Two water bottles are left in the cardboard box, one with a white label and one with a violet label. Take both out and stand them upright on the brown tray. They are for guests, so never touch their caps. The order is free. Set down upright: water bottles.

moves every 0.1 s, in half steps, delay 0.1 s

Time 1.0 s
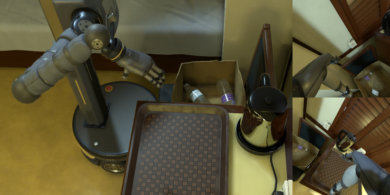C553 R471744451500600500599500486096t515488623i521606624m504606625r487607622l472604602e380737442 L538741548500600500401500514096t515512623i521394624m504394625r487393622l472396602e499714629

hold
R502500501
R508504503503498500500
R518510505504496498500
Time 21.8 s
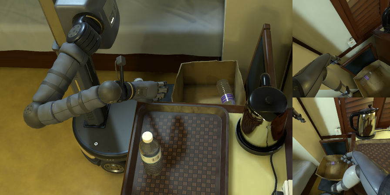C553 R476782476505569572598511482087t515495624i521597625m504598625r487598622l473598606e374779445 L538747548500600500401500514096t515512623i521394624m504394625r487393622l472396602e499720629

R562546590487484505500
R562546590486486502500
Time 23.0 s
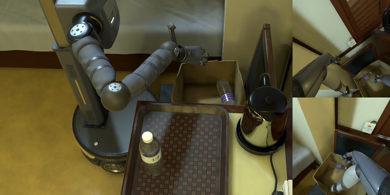C553 R515815533490587548599507508087t515495624i521597625m504598625r487598622l473598606e448754441 L538747548500600500401500514096t515512623i521394624m504394625r487393622l472396602e500720629

R563556581490496486500
R563558581491498484500e589544572 Le500500500
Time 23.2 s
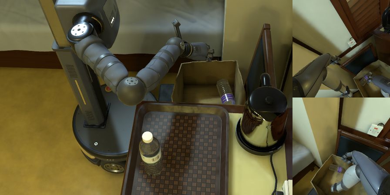C553 R521822542492589545599503511087t515495624i521597625m504598625r487598622l473598606e460757447 L538747548500600500401500514096t515512623i521394624m504394625r487393622l472396602e499720629

R562560580491498484500e580548578
R560562578490498483500e569556580
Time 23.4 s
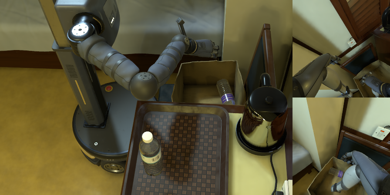C553 R528828551496591542599498512087t515495624i521597625m504598625r487598622l473598606e470762455 L538747548500600500401500514096t515512623i521394624m504394625r487393622l472396602e499720629

R558564577492498480500e556568581
R555568575492500480500e545572583
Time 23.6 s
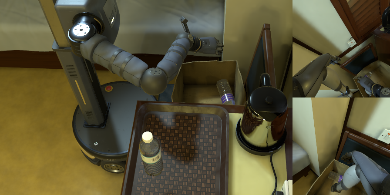C553 R534835560501592538599493514087t515495624i521597625m504598625r487598622l473598606e478768464 L538746548500600500401500514096t515512623i521394624m504394625r487393622l472396602e499720629

R551574574494500481500e535576586
R548578570494500481500e524578585
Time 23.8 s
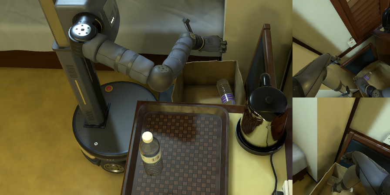C553 R539843569507593536598487515087t515495624i521597625m504598625r487598622l473598606e483775473 L538747548500600500401500514096t515512623i521394624m504394625r487393622l472396602e499720629

R543588561494502481500e510584580
R536594550497502483500e497586574
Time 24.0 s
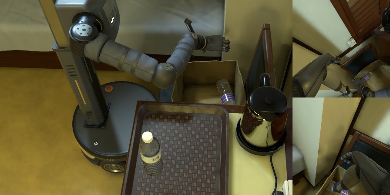C553 R543850574511593534597482516087t515495624i521597625m504598625r487598622l473598606e486783483 L538747548500600500401500514096t515512623i521394624m504394625r487393622l472396602e500720629

R526602526498502486500e484584557
R517608500496502488500e473580539
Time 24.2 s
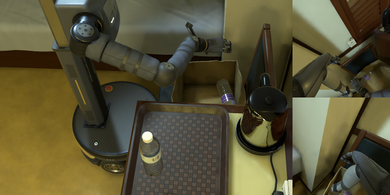C553 R548863581518593533596476517087t515495624i521597625m504598625r487598622l473598606e486792491 L538747548500600500401500514096t515512623i521394624m504394625r487393622l472396602e499720629

R514604473499502492500e466572520
R513594453499502494500e464560506
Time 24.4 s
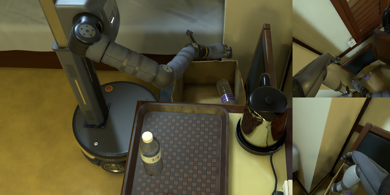C553 R549875581521592532595473517087t515495624i521597625m504598625r487598622l473598606e483801496 L538747548500600500401500514096t515512623i521394624m504394625r487393622l472396602e499720629

R512574448
R510554458
